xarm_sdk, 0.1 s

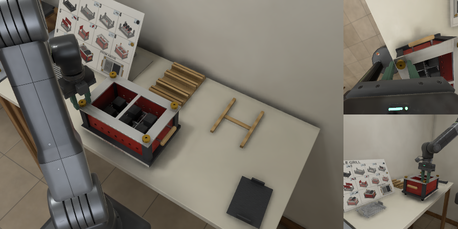R 348 282 154, 0 0 -100, 97 -26 0, 35. Base. Camera -95 -343 984, 53 33 -78, 55 -84 2
arm.set_servo_cartesian([347.9, 282.3, 154.2, -180.0, 0.3, 75.2])
arm.set_gripper_position(270)
base.move(0.0, 0.0, 0.0)

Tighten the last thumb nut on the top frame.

arm.set_servo_cartesian([347.1, 282.5, 154.7, -179.8, 0.2, 75.4])
arm.set_gripper_position(329)
base.move(0.0, 0.2, 0.0)
